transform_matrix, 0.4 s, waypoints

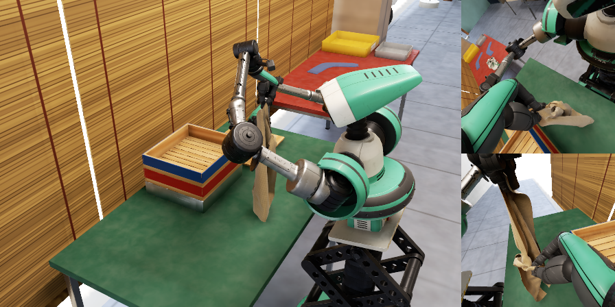R 388 -36 294, -62 34 -71, 47 88 1, 0, tips 11 40 125, 17 51 126, 7 45 63, -10 43 56, -22 42 51. L 376 13 438, 4 14 -99, 36 92 15, 0, tips 7 -45 123, 18 -47 124, 6 -45 63, -10 -43 56, -22 -42 51. Base. Camera -245 1289 1095, 44 -74 -51, -86 -51 -1
right matrix: -0.629 0.472 -0.617 0.388 0.332 0.881 0.336 -0.036 0.703 0.007 -0.711 0.294; gripper: 0.000; thumb: 0.011 0.040 0.125; index: 0.017 0.051 0.126; middle: 0.007 0.045 0.063; ring: -0.010 0.043 0.056; little: -0.022 0.042 0.051
left matrix: -0.931 0.362 0.045 0.376 0.364 0.920 0.144 0.013 0.011 0.150 -0.989 0.438; gripper: 0.000; thumb: 0.007 -0.045 0.123; index: 0.018 -0.047 0.124; middle: 0.006 -0.045 0.063; ring: -0.010 -0.043 0.056; little: -0.022 -0.042 0.051
base: 0.000 0.000 0.000

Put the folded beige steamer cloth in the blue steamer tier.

right matrix: -0.629 0.472 -0.617 0.388 0.332 0.882 0.336 -0.036 0.703 0.007 -0.711 0.294; gripper: 0.028; thumb: 0.015 0.016 0.124; index: 0.014 0.078 0.125; middle: 0.007 0.045 0.071; ring: -0.010 0.041 0.063; little: -0.022 0.040 0.057
left matrix: -0.931 0.361 0.045 0.376 0.364 0.920 0.144 0.013 0.011 0.150 -0.989 0.439; thumb: 0.016 -0.054 0.120; index: 0.019 -0.036 0.119; ring: -0.011 -0.043 0.056; little: -0.021 -0.041 0.051
